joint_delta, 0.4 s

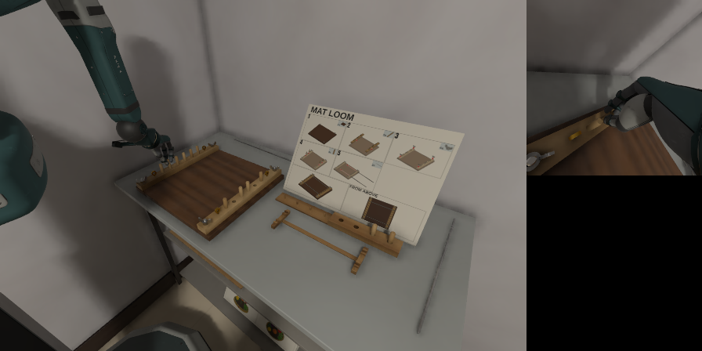R joints -39 63 114 -42 0, 449 337 76, 11 9 -99, 77 62 14, 2, tips 15 37 124, 24 54 125, 6 54 125. Torso joints 797. Base. Camera 194 -486 526, 55 61 -57, 73 -69 -4

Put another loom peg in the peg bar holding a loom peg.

R501504497499500498t501511496i498494498m500496498 B500500500
